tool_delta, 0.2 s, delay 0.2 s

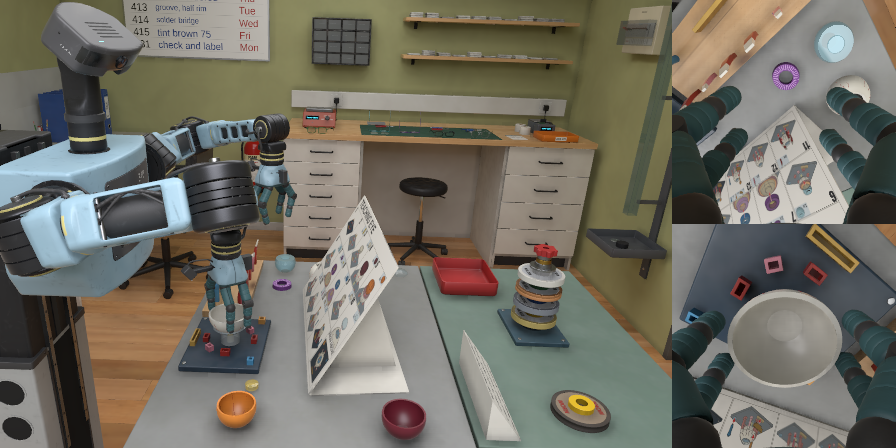R -206 556 956, 0 100 0, -56 0 83, 83, tips 19 -50 131, 19 50 131, -19 50 131, -19 -49 131. L -149 440 1261, 0 100 0, 65 0 76, 60, tips 19 38 131, 19 -38 131, -19 -38 131, -19 37 131. Base. Camera 638, 1 34 94, 100 -3 0

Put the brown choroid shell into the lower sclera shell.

R506476465500500500491t500504500i500495500m500495500r500504500 L500500500500500500499t500500500i500500500m500500500 B500500500
